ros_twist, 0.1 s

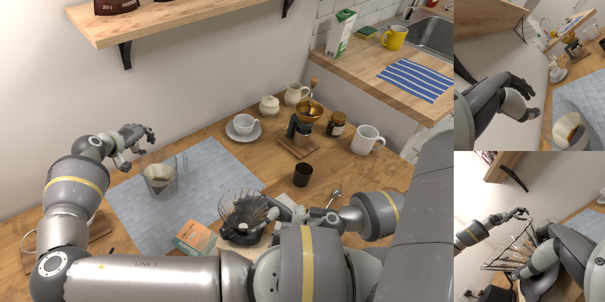R 357 265 245, -52 85 -8, 86 52 0, 64, tips 15 -2 105, 17 78 106, 3 71 106, -10 71 102, -23 77 91. L 538 565 255, 39 -14 -91, -85 32 -42, 23, tips 12 -21 104, 20 -56 105, 6 -57 105, -8 -33 56, -18 -32 50. Camera -49 266 894, 69 8 -72, 14 -99 2

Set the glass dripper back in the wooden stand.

right_twist: {linear: {x: -0.011, y: -0.002, z: 0.019}, angular: {x: 0.00, y: 0.00, z: 0.00}}
right_gripper: {position: 0.049}
right_thumb: {thumb_x: 0.000, thumb_y: 0.000, thumb_z: 0.000}
right_index: {index_x: 0.000, index_y: 0.000, index_z: 0.000}
right_middle: {middle_x: 0.000, middle_y: 0.000, middle_z: 0.000}
right_ring: {ring_x: 0.000, ring_y: 0.000, ring_z: 0.000}
right_little: {little_x: 0.000, little_y: 0.000, little_z: 0.000}
left_twist: {linear: {x: 0.000, y: 0.000, z: 0.000}, angular: {x: 0.00, y: 0.00, z: 0.00}}
left_gripper: {position: 0.023}
left_thumb: {thumb_x: 0.000, thumb_y: 0.000, thumb_z: 0.000}
left_index: {index_x: 0.000, index_y: 0.000, index_z: 0.000}
left_middle: {middle_x: 0.000, middle_y: 0.000, middle_z: 0.000}
left_ring: {ring_x: 0.000, ring_y: 0.000, ring_z: 0.000}
left_little: {little_x: 0.000, little_y: 0.000, little_z: 0.000}
